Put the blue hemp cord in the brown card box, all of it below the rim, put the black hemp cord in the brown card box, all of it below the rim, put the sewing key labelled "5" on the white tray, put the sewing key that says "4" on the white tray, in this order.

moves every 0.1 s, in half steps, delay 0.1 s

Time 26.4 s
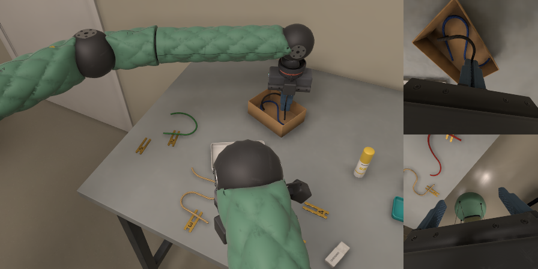C548 R504645315500600500547500412110e509605190 L544678434499600498599500484003e417618428

L507526495
hold
hold
hold
hold
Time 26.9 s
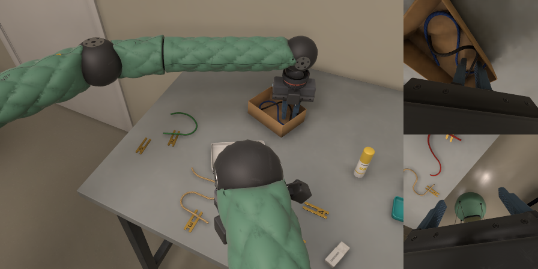C548 R504645315500600500547500412110e509605190 L547685433499600497599500484018e420621425

hold
L498470499
L497438501
L497408501503500499500
L495402501504502500500e518458481
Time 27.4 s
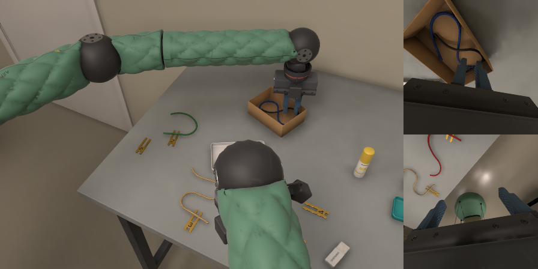C548 R504645315500600500547500412110e509605190 L547677433500600497599500484018e420619425

L496414500504502500500e519460479
L497438501503500499500e520476477
L499468502e521494475
hold
L496500500
